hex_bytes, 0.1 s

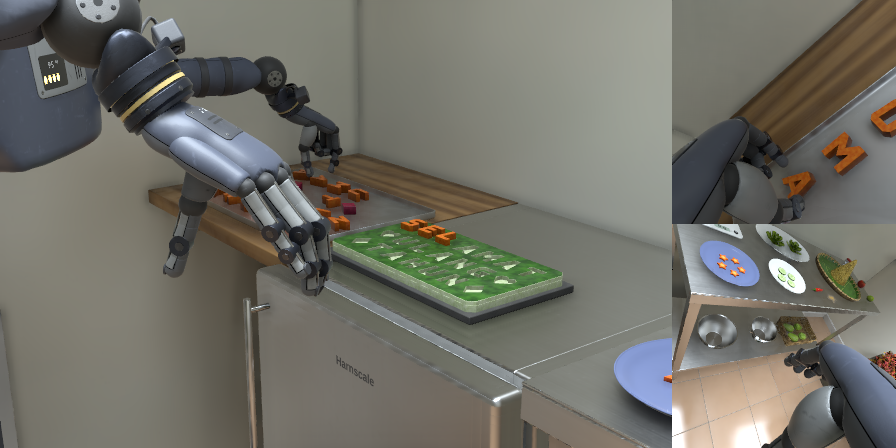R -76 259 714, 0 100 0, 98 0 -21, 96, tips 15 -12 123, 21 106 124, 4 106 125, -13 107 122, -28 104 102. L -38 470 1878, 0 100 0, -85 0 -52, 20, tips 15 -22 125, 15 -71 126, 7 -43 74, -10 -40 66, -22 -39 59. Base. Camera 510, 0 30 95, 100 2 0

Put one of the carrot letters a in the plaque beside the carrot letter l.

80080080080080080000080080080080080080080080080080080080080080080080A7FD82A800800800D9D80E7DB7F48118297F4800800800800800800800800800800800800
